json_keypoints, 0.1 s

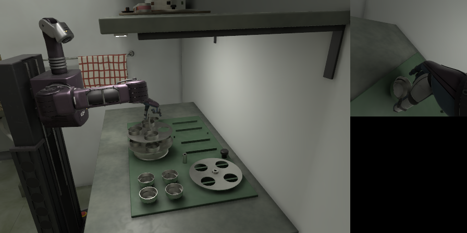R 412 203 909, 0 0 -100, 93 37 0, 51, tips 12 -4 105, 13 83 105, 6 36 62, -9 34 55, -18 33 50. Base. Camera 499 -1017 1424, 3 92 -39, 100 -4 -3
{"arm": {"points": [412.7, 203.4, 1028.9, 379.1, 190.4, 909.0, 445.3, 216.4, 908.7], "thumb": [12.5, -4.4, 104.8], "index": [12.5, 82.6, 105.4], "middle": [5.6, 36.3, 62.4], "ring": [-8.6, 33.9, 55.5], "little": [-18.3, 33.1, 49.6]}, "base": [0.0, 0.0, 0.000]}

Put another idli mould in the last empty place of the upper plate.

{"arm": {"points": [412.9, 202.9, 1027.6, 379.9, 190.2, 907.6, 446.1, 216.1, 907.6], "thumb": [13.2, -3.9, 104.7], "index": [12.6, 83.0, 105.3], "middle": [5.6, 36.2, 61.8], "ring": [-8.6, 34.0, 55.1], "little": [-17.9, 33.1, 49.3]}, "base": [-0.1, -0.1, 0.000]}
